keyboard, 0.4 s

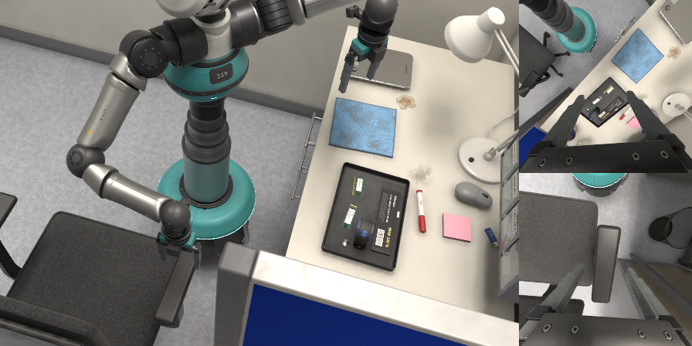R -96 1336 636, 2 100 -1, 97 -2 -24, 80. L 323 970 964, 0 100 1, 83 0 56, 80. Camera 2074, 7 82 57, 100 -8 0

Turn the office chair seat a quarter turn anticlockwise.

R> f6 e1
